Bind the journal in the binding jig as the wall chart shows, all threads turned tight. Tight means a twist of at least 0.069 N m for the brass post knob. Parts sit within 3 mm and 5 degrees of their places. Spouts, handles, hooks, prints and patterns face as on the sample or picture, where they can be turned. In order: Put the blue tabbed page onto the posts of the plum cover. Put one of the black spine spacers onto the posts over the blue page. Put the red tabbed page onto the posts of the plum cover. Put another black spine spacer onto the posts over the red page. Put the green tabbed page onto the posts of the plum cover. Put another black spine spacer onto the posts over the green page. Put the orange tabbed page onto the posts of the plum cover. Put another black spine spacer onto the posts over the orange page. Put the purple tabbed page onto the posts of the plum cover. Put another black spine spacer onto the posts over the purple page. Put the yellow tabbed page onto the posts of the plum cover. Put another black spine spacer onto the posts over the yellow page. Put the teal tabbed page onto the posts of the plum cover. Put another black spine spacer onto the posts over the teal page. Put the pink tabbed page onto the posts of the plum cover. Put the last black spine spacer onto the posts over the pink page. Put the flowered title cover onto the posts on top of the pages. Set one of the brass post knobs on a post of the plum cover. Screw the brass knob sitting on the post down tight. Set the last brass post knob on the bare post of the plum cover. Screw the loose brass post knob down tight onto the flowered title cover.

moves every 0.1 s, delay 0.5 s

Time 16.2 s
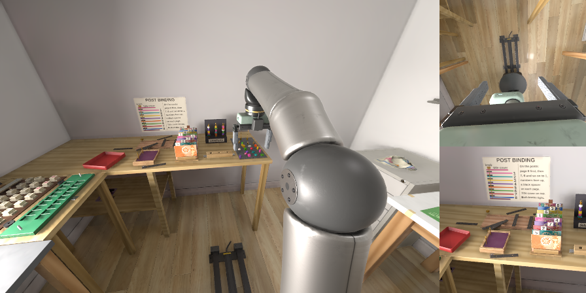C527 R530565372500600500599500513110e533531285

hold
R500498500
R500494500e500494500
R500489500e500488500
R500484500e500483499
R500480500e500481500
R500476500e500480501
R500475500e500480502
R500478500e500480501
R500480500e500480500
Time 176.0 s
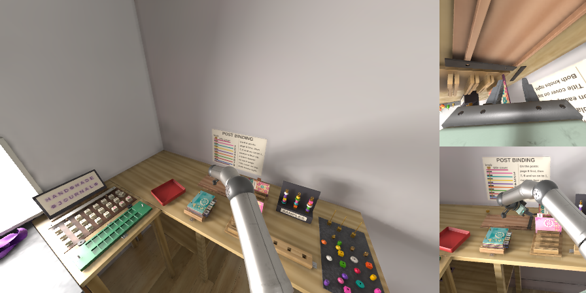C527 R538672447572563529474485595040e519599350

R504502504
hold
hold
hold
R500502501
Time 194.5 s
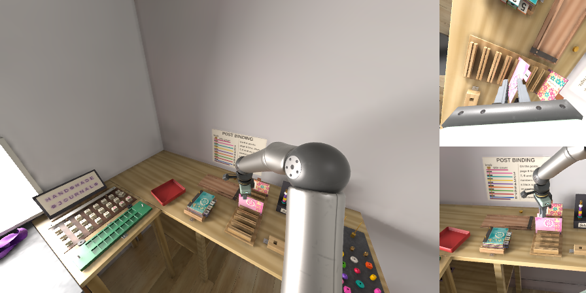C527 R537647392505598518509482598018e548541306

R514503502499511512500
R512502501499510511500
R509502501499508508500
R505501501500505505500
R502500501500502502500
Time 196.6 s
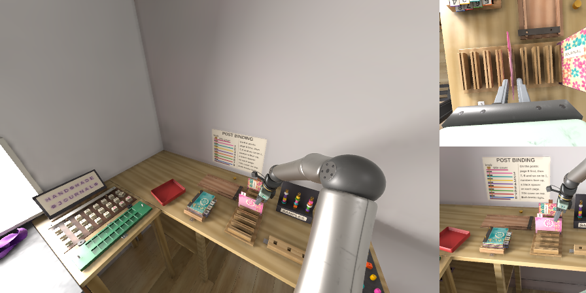C527 R551660394475595517547497588018e568550311

hold
hold
hold
hold
R500496500
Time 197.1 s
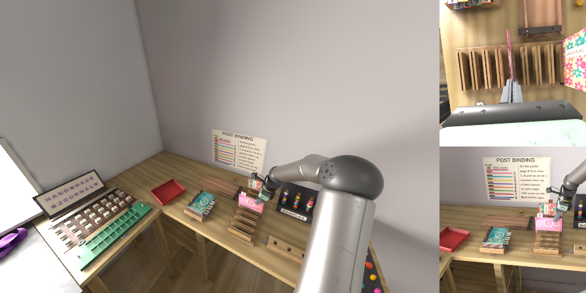C527 R551660394475595517547497588002e568550312

R499490500500500501500
R495480502501500503500
R490471504503500506500
R482465506504502507500
R476464507505505507500
R469468505504509505500
R465474501502513503500
R459481498501515502500
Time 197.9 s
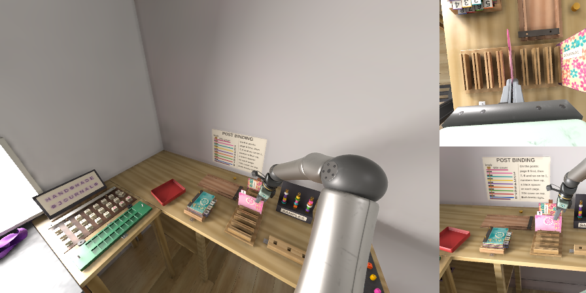C527 R549654394472594518547497588002e568548308

R458486496501516501500
R459492495500517501500
R459496493500517501500
R462499492501517502500
R464501492502517502500
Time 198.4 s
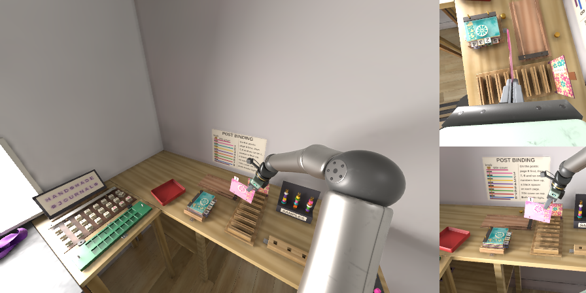C527 R534637396467590529561496579002e557540300

R469504493503517502500
R472506494503517503500
R477506494504517504500
R480507495505516505500
R482507496506514507500
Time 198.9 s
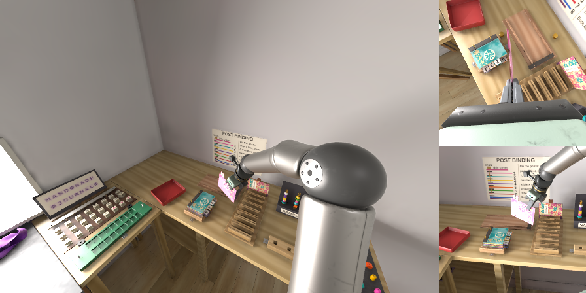C527 R512634393476589540583498555002e541534294

R484507497506513509500
R486507498506513510500
R487508499506512511500
R489508500505510513500
R491508501505509514500
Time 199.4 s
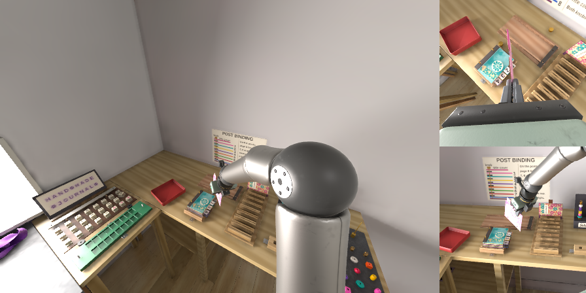C527 R498637390484583553596501527002e528533290

R492509502505508515500
R491509502504506516500
R493508503503505517500
R492509503502504517500e506507517
R491509503501503517500e505508519
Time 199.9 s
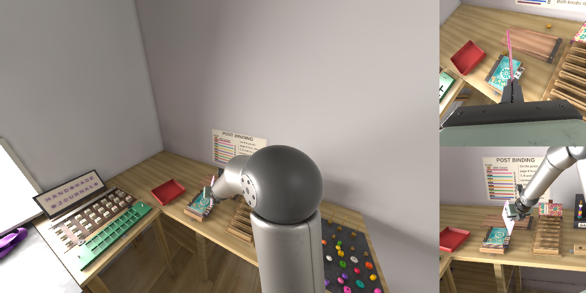C527 R491641389480573565598521507002e520534291

R492508503501503517500
R493508504501503518500
R492509503500501518500
R493509503499501518500
R494508504499501518500
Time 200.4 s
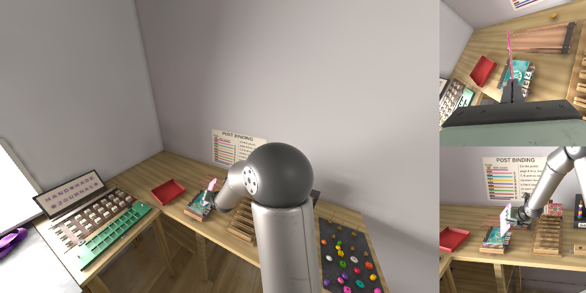C527 R486647391465560572585553498002e523537300

R493508504499500518500
R493509504499500518500
R493509504498499518500
R493508504497499518500
R494507504498499517500
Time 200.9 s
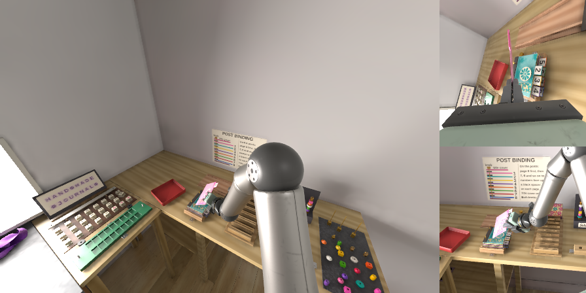C527 R482651393449545573562578494002e528544313

R493507504498499516500
R495506503498499512500
R497503501499499507500
hold
R500501501500500501500
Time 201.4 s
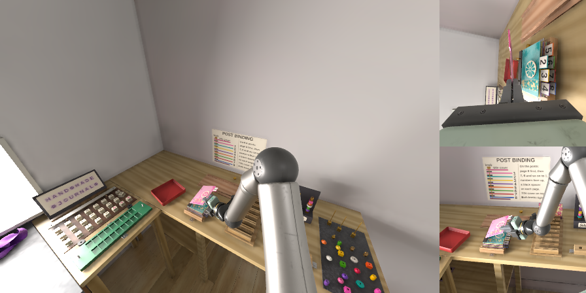C527 R478656395437530571535593491002e535555326

hold
R500500500
hold
hold
hold
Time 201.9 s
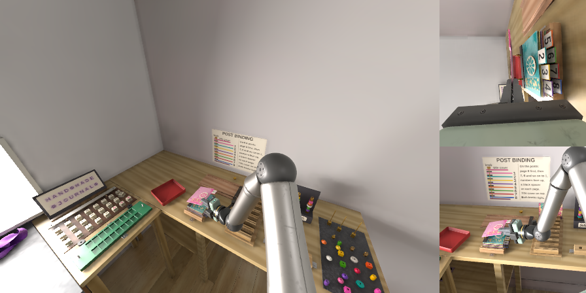C527 R476658396432522570520597490002e538561331

R500502500
R500505500501500499500
R500508500502500499500
R500509499
R501509500500500499500
R500509500499500497500
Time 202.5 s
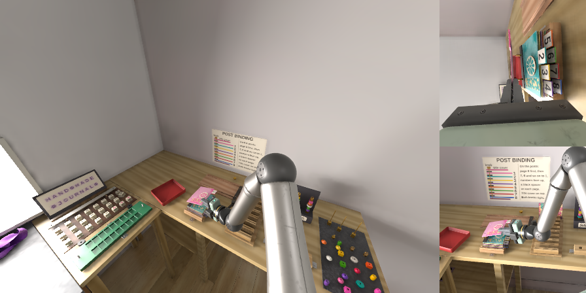C527 R476658396432522570520597490002e538561332

R500507500499500497500
R500504500498500497500
R500502500
hold
hold
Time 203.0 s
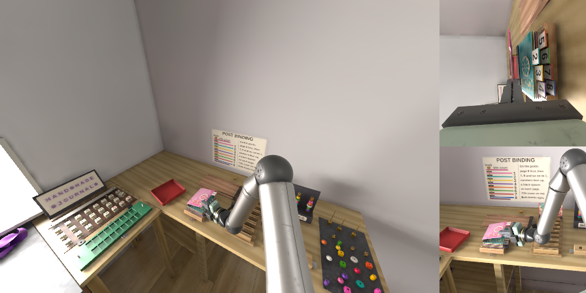C527 R476662396432522570522597491002e538564334

hold
R500500500500500500532
hold
hold
hold
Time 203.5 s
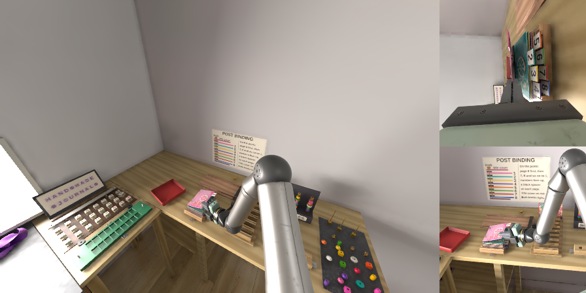C527 R476664396433526570525596489002e537563334

R500500500499500500500
R501500499497500499500
R502500498494501498500
R504501496489502497500
R506501495487502495500
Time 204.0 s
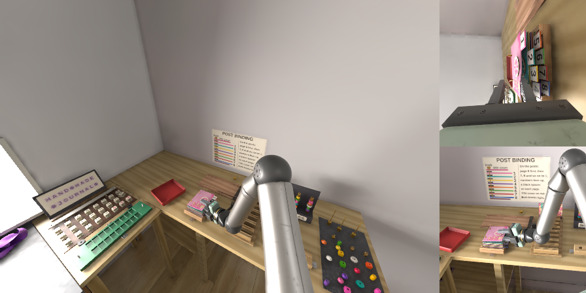C527 R476664396433526570525596489034e537563334

R508500494487502494500
R508498493487502492500
R508494492488501490500
R508492492490501489500e494478474
R507491495492502488500
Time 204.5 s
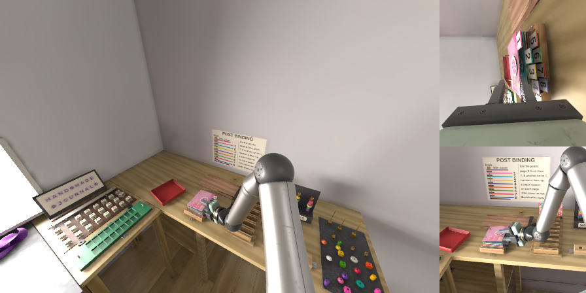C527 R478664394436537567529593477034e537558329

R505492498495503486500
R506495500498505485500
R507497503499506485500
R508497505499506485500
R510497509498505486500
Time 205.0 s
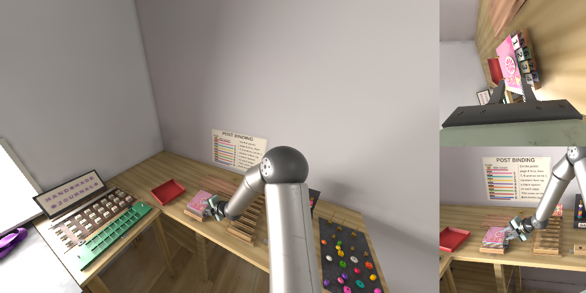C527 R482662390446561559543579457034e535546316

R512498514497504487500
R517500519494503488500
R520502523492501489500
R525504528490499490500
R527507530488498490500
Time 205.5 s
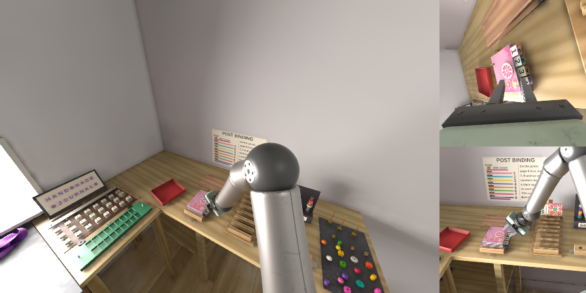C527 R486659392471575560558563449034e520542307

R529510530487496491500
R530512529487495493500
R532513529487494494500
R532514529487493495500
R533515527487492496500
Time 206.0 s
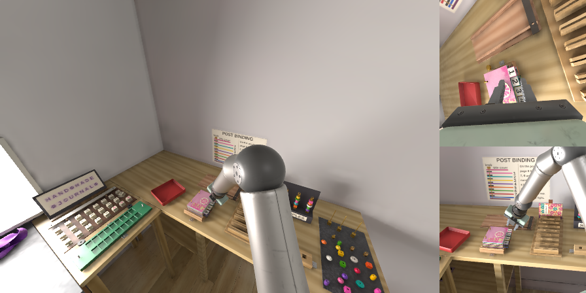C527 R497660404489587548569541440034e524547316

R534515526487492496500
R531514525487492497500
R529513523488492498500
R525511518491493498500
R516507512494495499500
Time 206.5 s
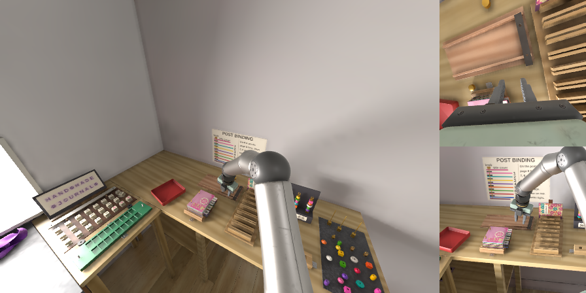C527 R514667420497597524579517441034e537564334

R509504506496497499500
hold
hold
hold
hold
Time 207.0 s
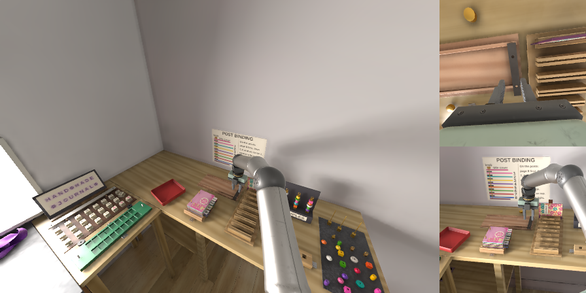C527 R529674432500600502588501452034e541586347

hold
R500503501
R500508501
R499513500
R499514499
R499512500
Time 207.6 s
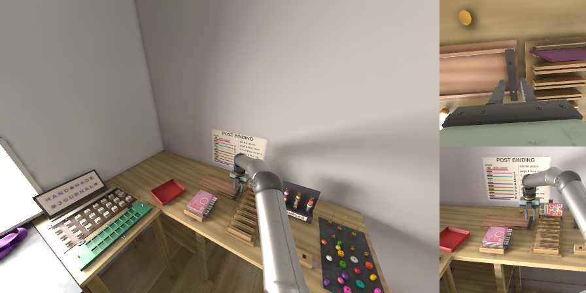C527 R531675433500600500588500453034e541588348

R499507500
R499503500
hold
R500500500500500500466
hold
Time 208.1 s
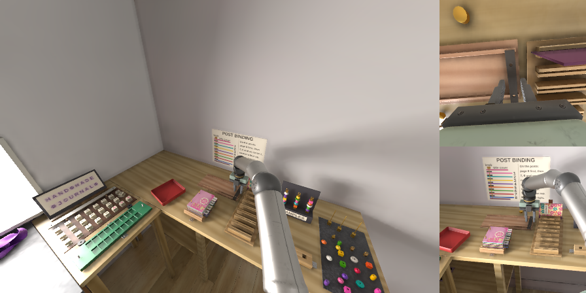C527 R530680433500600500588499453034e541591349

hold
hold
hold
hold
R500497500
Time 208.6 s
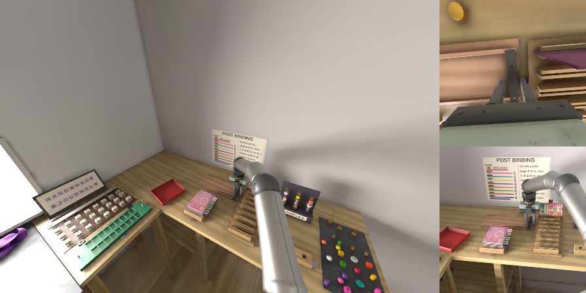C527 R530681433500600500588500453019e541591349

R500494500
R497489499500500501500
R492485498
R483482495
R475482493
R469483490
R465486489e488486494
